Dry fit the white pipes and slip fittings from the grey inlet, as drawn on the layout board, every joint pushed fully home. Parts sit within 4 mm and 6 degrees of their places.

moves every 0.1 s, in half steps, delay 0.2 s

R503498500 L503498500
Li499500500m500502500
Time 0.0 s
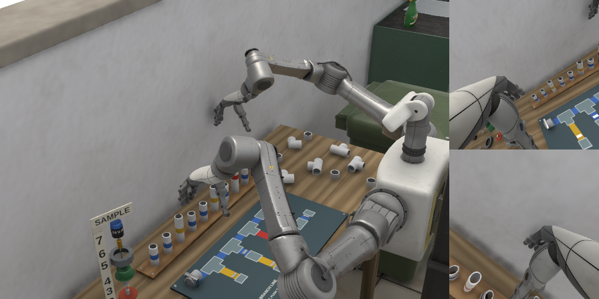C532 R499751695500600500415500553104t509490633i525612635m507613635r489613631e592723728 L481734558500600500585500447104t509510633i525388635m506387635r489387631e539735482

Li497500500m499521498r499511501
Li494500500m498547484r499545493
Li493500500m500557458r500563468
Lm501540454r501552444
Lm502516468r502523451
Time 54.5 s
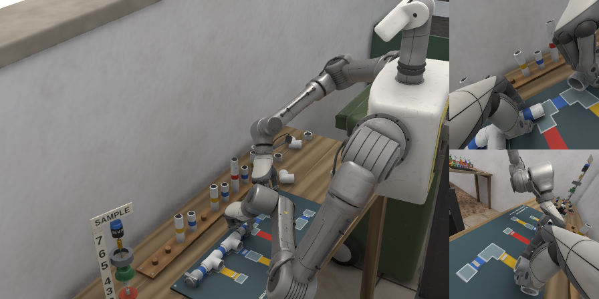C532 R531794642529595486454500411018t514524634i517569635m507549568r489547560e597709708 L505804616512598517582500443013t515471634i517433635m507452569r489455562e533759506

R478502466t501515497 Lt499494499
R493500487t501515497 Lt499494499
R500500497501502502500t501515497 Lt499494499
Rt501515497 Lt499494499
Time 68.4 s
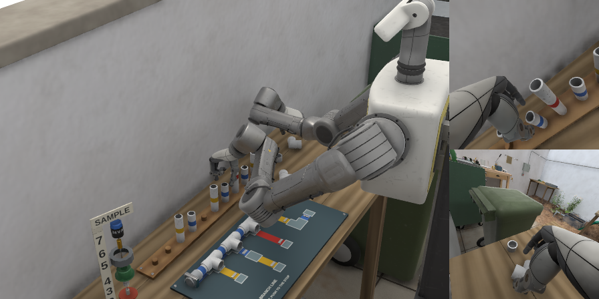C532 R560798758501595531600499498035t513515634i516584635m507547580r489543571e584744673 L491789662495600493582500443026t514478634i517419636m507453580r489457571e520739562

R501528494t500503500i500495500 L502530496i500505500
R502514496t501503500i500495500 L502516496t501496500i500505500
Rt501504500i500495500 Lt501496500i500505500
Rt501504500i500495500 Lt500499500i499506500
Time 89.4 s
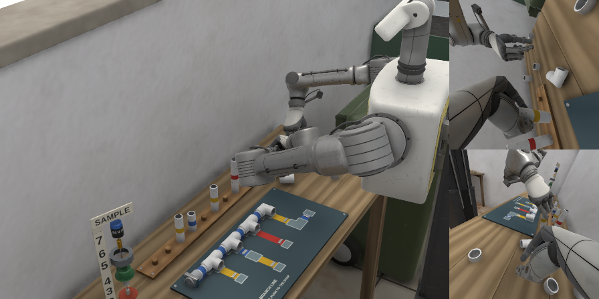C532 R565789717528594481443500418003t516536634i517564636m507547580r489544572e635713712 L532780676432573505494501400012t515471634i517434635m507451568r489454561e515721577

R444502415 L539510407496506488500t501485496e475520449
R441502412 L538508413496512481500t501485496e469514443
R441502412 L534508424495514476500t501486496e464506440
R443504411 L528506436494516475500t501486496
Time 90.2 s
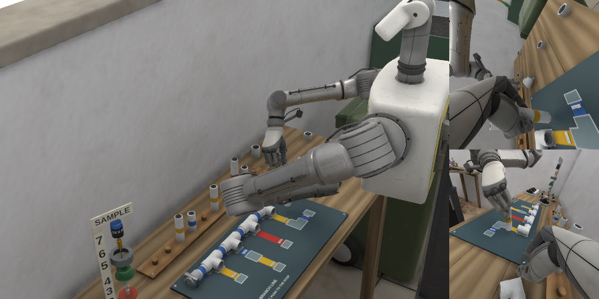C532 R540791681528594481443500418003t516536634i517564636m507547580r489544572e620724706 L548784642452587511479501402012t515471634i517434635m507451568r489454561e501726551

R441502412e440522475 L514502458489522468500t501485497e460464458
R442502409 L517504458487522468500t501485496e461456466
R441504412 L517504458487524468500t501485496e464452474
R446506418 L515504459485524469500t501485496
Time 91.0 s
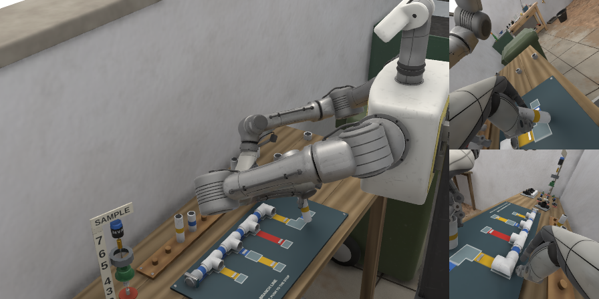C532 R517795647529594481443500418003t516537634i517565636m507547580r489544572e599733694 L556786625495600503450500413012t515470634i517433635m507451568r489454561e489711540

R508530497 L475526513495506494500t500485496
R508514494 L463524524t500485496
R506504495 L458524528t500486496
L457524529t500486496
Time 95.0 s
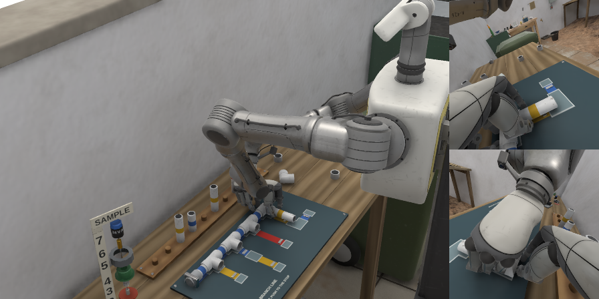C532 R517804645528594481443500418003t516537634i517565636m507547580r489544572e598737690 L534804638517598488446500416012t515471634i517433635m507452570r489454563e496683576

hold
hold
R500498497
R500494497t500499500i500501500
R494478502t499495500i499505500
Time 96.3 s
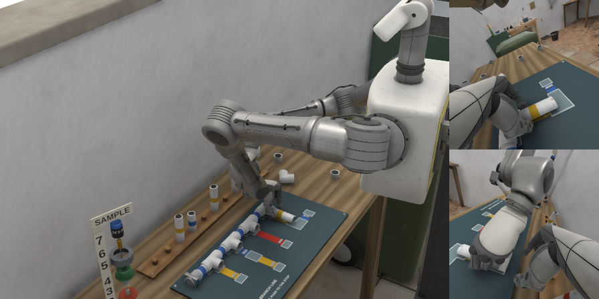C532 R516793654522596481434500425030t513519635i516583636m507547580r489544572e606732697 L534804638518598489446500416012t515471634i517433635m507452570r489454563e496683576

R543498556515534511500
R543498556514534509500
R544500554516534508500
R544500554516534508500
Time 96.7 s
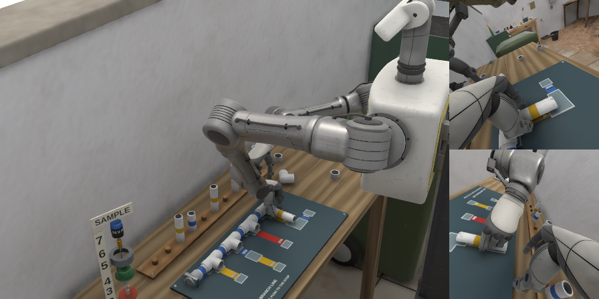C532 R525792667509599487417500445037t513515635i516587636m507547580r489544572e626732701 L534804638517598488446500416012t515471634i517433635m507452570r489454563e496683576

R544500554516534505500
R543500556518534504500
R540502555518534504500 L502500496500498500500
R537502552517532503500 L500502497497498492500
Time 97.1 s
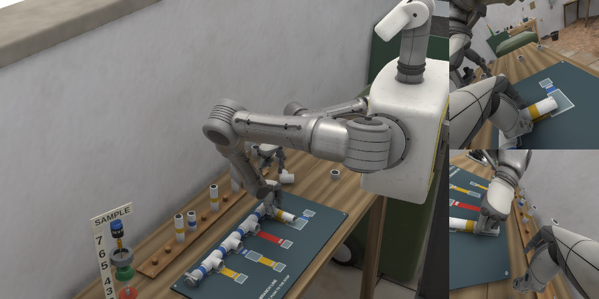C532 R534792680501600496405500468037t513514635i516587636m507547580r489544572e643732699 L534804638517598489446500416012t515471634i517433635m507452570r489454563e496683576

R537502547517530503500 L499500498493500487500
R532502541516526501500 L498496504492500486500e532496541
R526502533512520499500 L498498501489500485500e516516515
R512498516507512500500 L498500494
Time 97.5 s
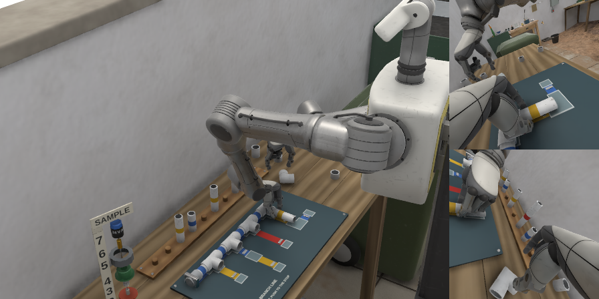C532 R543793694499600510400499494037t513514635i516587636m507547580r489544572e657737692 L534804638523596486446501416012t515471634i517433635m507452570r489454563e501682582

R504498502 L497500492498500497500
hold
L503496498
hold
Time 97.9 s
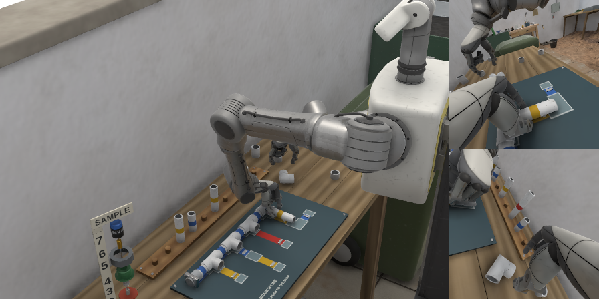C532 R545793698500599514400500502037t513514635i516587636m507547580r489544572e658738690 L534804638529594482446500416012t515471634i517433635m507452570r489454563e502683583

hold
hold
hold
L499498496
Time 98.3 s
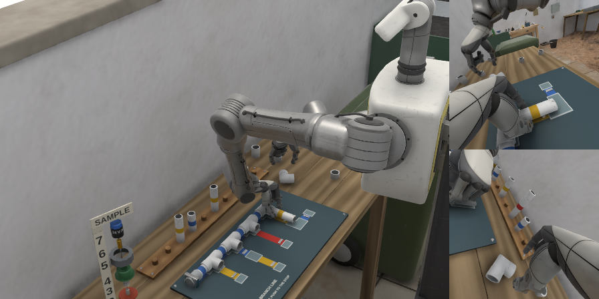C532 R545793698500599514400500501037t513514635i516587636m507547580r489544572e658738690 L534804638529594482446500416012t515471634i517433635m507452570r489454563e502683583

hold
L500498497
hold
L500498497
hold
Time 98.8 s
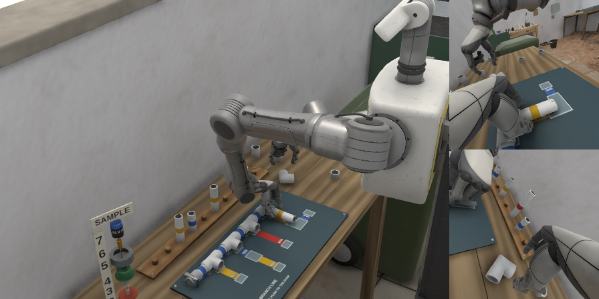C532 R545793698500599514400500501037t513514635i516587636m507547580r489544572e658738690 L534804638529594482446500416012t515471634i517433635m507452570r489454563e502683583

R500506497t501503500i500497500
R500522497t501504500i500495500
R500536497i500495500
R500546497t501503500i500495500
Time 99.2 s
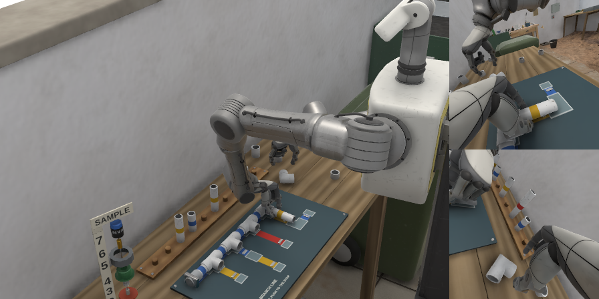C532 R545794698500599514400500501034t513516635i516586636m507547580r489544572e658738690 L534804638529594482446500416012t515471634i517433635m507452570r489454563e502683583

R500546497t501503500i500495500
R502538496i500495500
R503524498t501504500i500495500
Rt501505500i500494500
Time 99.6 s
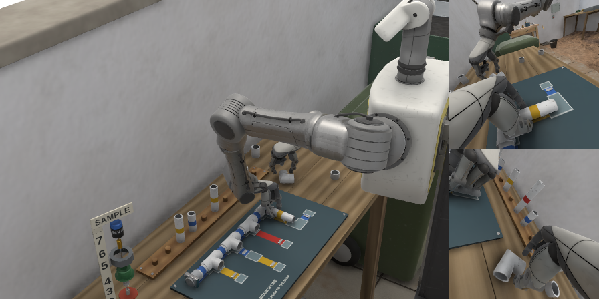C532 R545804698500599514400500501027t514520634i516579636m507547580r489544572e657742687 L534804638529594482446500416012t515471634i517433635m507452570r489454563e502683583

R500500497t501505500i500494500
Rt501505500i500494500
Rt501505500i500494500
Rt500504499i500496499r500500499
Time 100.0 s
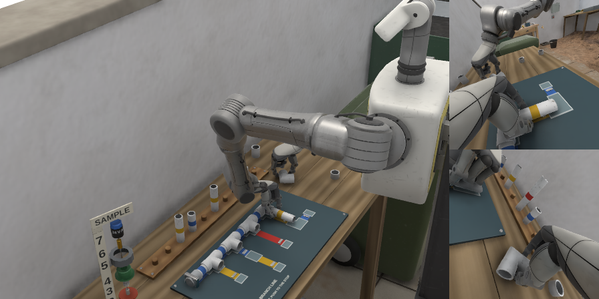C532 R545806698500599514400500501019t514525635i516573636m507547580r489544572e657743685 L534804638529594482446500416012t515471634i517433635m507452570r489454563e502683583

Rt501509498i501491497m500500498r500500497
Rt501515496i502486495m500500496
R500486497t501515496i502486496r500500497
R500466497t501516496i502486496m500500497r500500497
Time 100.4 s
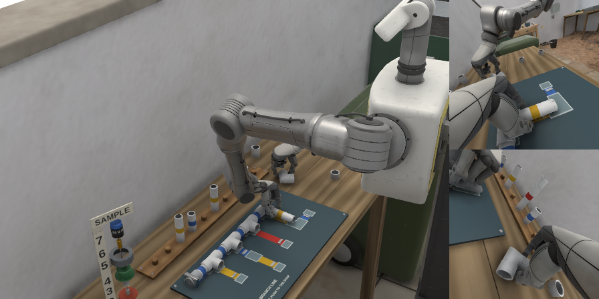C532 R545806698500599514400500501017t515526634i516571635m507547578r489544569e657743685 L534804638529594482446500416012t515471634i517433635m507452570r489454563e502683583

R504450492t501515496m500500497r500500497
R509442486500496500500t501515496m500500497r500500497
R521450468500486500500t501515496m500500497r500500497
R535470443499476498500t501515497m500500497r500501497
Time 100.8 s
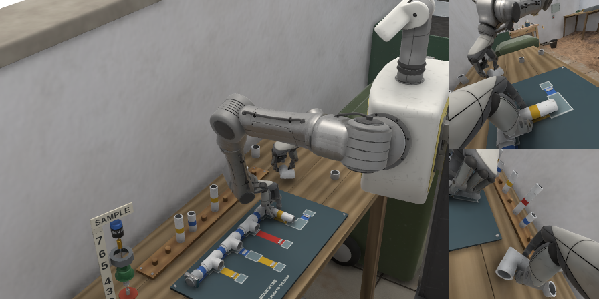C532 R546797697500599514400499500016t515527634i517571635m507547574r489544566e659740688 L534804638529594482446500416012t515471634i517433635m507452570r489454563e502683583

R545486423499470498500t501515497m500500497r500501497
R547494412500466500500t501515497m500500497
R541500406500462500500t501515496m500501497r500501498
R530500402500462500500t501515496
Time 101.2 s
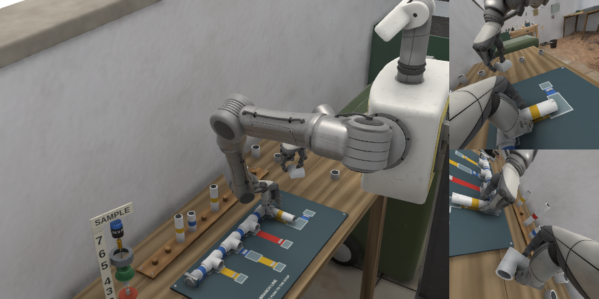C532 R553793684498599514401500483016t515526634i517571635m507547570r489545562e665735690 L534804638529594482446500416012t515471634i517433635m507452570r489454563e502683583

R516502399499462498500t501515496m500501499r499501499
R501502396499462498500t501515497
R493502394497462500500t501515497
R492502393497462500500t501515497r500501500
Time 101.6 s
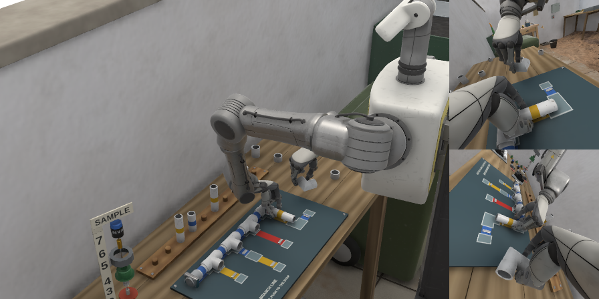C532 R558794661494599513412500453017t515527634i517571635m507548568r489546560e666733691 L534804638529594482446500416012t515471634i517433635m507452570r489454563e502683583

R492502393499462498500t501515496
R489502392500462500500t501515496
R488504398498464501500t501515496
R490506404497466500500t501515496e439532487
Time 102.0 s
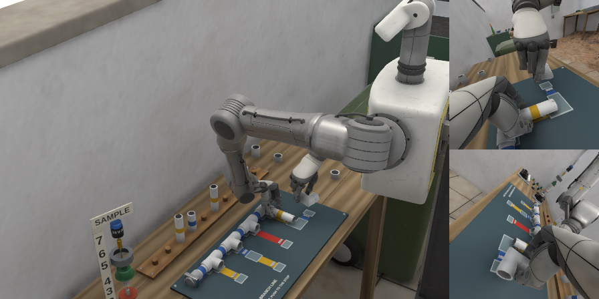C532 R556794641491599511426501433017t515527634i517571635m507548568r489547560e658738691 L534804638529594482446500416012t515471634i517433635m507452570r489454563e502683583

R488516429499474498500t501515497
R485530466500486500500t501515497
R487536492498494501500t500515497
R493534500t501515496
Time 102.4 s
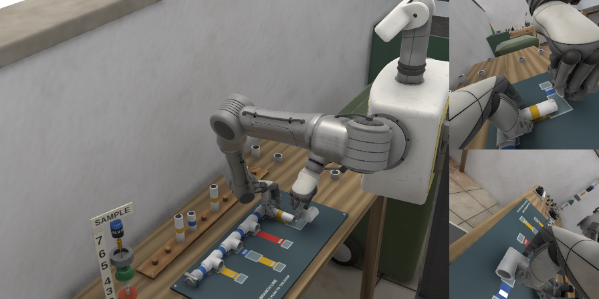C532 R553797624489599509442501419017t515527634i517571635m507548568r489547560e646745687 L534804638529594482446500416012t515471634i517433635m507452570r489454563e502683583

R496522501t501515496
R499508498t500515496
Rt500515496
Rt500515497
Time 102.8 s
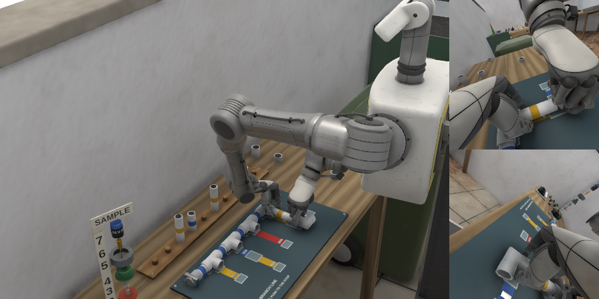C532 R552804625488599508443500418017t515527634i517571635m507548568r489547560e644746686 L534804638529594482446500416012t515471634i517433635m507452570r489454563e502683583

Rt500515497
Rt500515497
Rt500515496
R499498498t500515496
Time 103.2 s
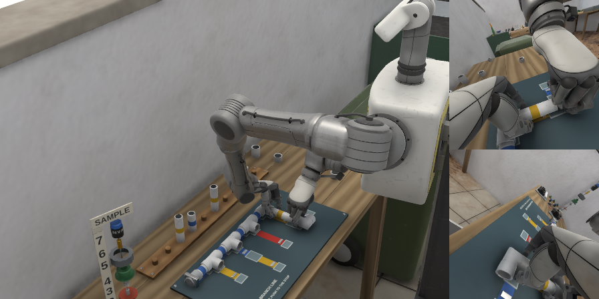C532 R552804625488599508443500418017t515526634i517571635m507548568r489547560e644746686 L534804638529594482446500416012t515471634i517433635m507452570r489454563e502683583

R496500501502502499500t500515496
R492500503t500515496
R491498504500502500500t500515496
R489498505501502502500t500515496
R489498505505500506500t500515497
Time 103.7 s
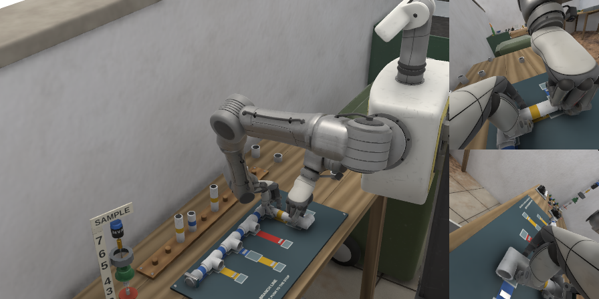C532 R550804625489599508442500418017t515527634i517571635m507548568r489547560e643746686 L534804638529594482446500416012t515471634i517433635m507452570r489454563e502683583

R492498506508500511500t500515497
R494500505513500518500t500515497i502485496
R494500502515500521500t500515496
R496500501514500519500t500515496
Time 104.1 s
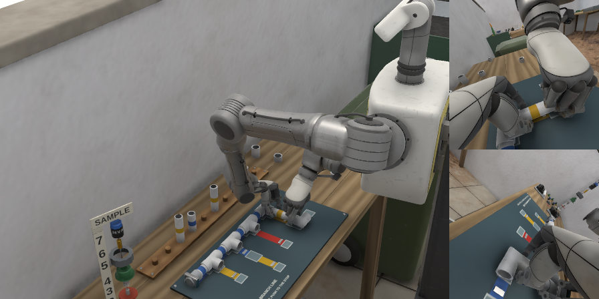C532 R548804627483598512442500419017t515526634i517571635m507548568r489547560e645748684 L534804638529594482446500416012t515471634i517433635m507452570r489454563e502683583

R496500501511500515500t500515496
Rt500515497
Rt500515497
R500498497501500502500t500515497
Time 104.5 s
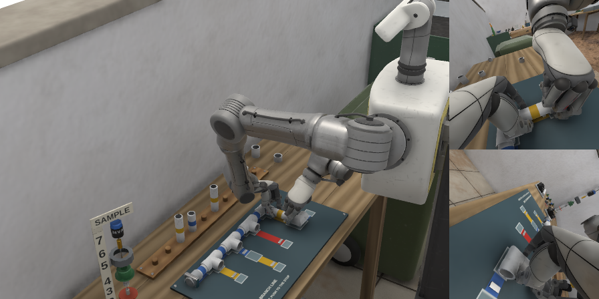C532 R546804628471594520442500419017t515527634i517571635m507548568r489547560e649750680 L534804638529594482446500416012t515471634i517433635m507452570r489454563e502683583

Rt500515496
Rt500515496
Rt500515496
R499498498499500498500t500508498i501493498 L502498496501500502500t501497499i500503499
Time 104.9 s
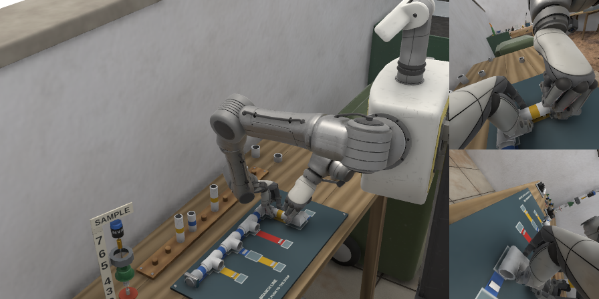C532 R546804629471593521442500419017t515526634i517571635m507548568r489547560e650750680 L534804638529594482446500416012t515471634i517433635m507452570r489454563e502683583

R499498498498500497500t500500501i500499500 L502498496502500503500t500499500i500501500e493504490
R500498500498500497500t500499500i500501500 L502498496502500503500t500501500i500499500e492506489
Le495506494
Rt500500499i500501500 Lt500501500i500499500
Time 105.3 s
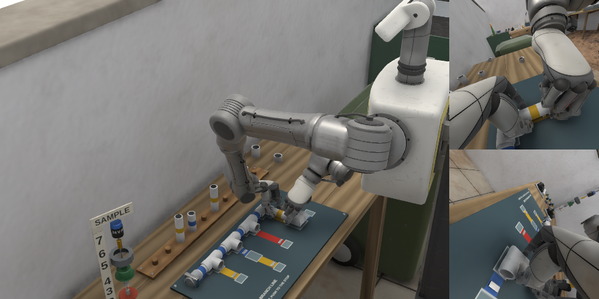C532 R546804628472594520442500419018t514525634i517571635m507548568r489547560e649750680 L534804638528594482446500416013t515471634i517432635m507452570r489454563e501683582

Rt500499500i500501500 Lt500501500i500499500
Rt499495500i500505500m500500501 Lt499505500i500495500
Rt499493500i500509500m500499506r500498505 Lt499508500i500490500m500499503r500502504
R502488496t499494500i500509500r500499505 L497488500t499508500i500489500m500500505r500501505
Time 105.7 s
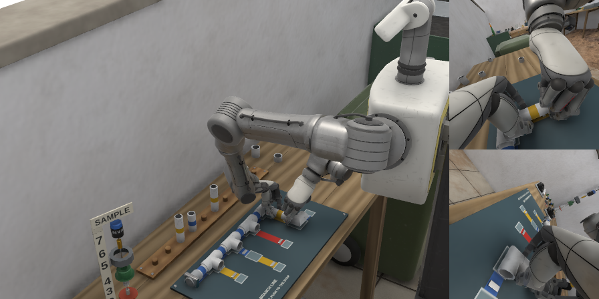C532 R546804629472594519442500419021t514524634i516573635m507548568r489547560e649749681 L534804638527595483446500416015t515473634i517430636m507452570r489454563e500684580

R500468497i500506500m500500507r500499506 L491470504t499504500m500500507r500501506e494480495
R498452504t500499500m500500506r500499505 L481454508t500501500m499501506r500501505e487474489
R494444512499500498500m500500505r500498505 L475448510500496500500i499499500m499501505e484472485
R494454512 L471452508500488500500e477476472
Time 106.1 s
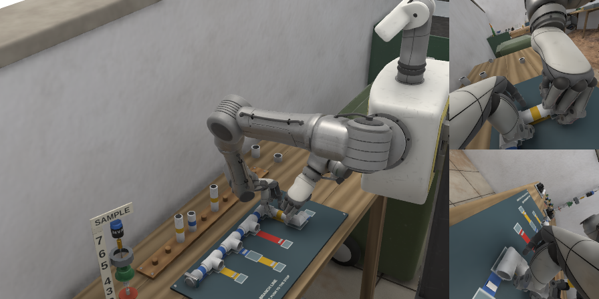C532 R546801629472594519442500419032t513517634i516583636m507547574r489546566e648749682 L533801639527595483446500416029t513481634i517419636m507452575r489455568e499682580

R496478505500500497500m500500502 L463464507499476498500m500500501e471492459
R499494498r501500501 L458474503500468497500
L456480500500464497500
R493494517499500498500 L462484498500462497500
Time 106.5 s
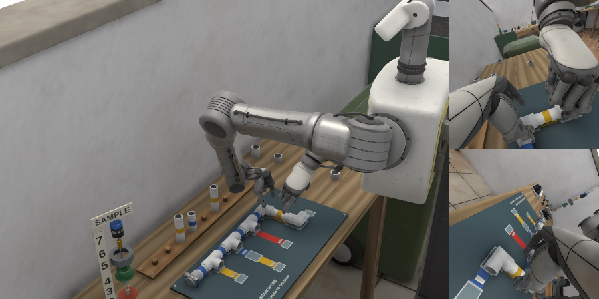C532 R545793631473595519442500419032t513517634i516584636m507547580r489544571e646745687 L527792641529595485454499411029t513480634i516418636m506453580r489457571e494677574

R477484554496500495500 L471488494500462497500
R465480585494500492500 L485492486500460497500
R457480598494498492500 L499494478500460497500
R454480600494498492500 L512496469500462497500
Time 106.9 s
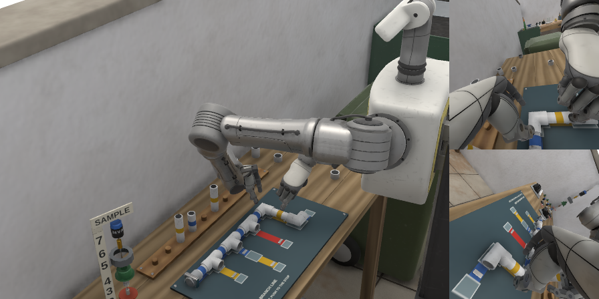C532 R542791639476596517442500419032t513517634i516584636m507547580r490544571e641737696 L518788642534594495484500401029t513480634i516418636m506453580r489457571e485682555

R455480599493500490500e455424557 L522496462502462499500
R457480595493498490500e454430546 L530498459502462499500
R458482589494494492500 L531500458502462499500
R460484581497490492500 L532500459502462499500
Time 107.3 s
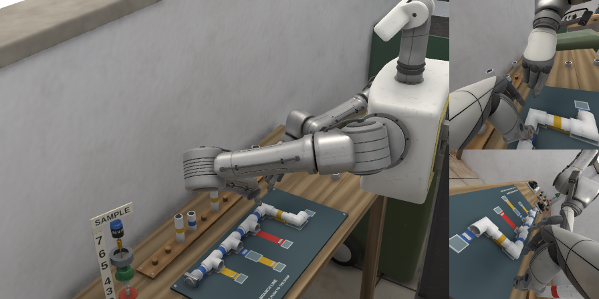C532 R533788658482597513443500418032t513517634i516584636m507547580r490544571e635724706 L520788637536593503510500400029t513480634i516418636m506453580r489457571e483698536

R461488565497482492500 L535502460500460497500
R464492549497474492500 L535500460502460496500
R465494533498468494500 L535500460503462498500
R466496525498464494500 L535502460502462499500
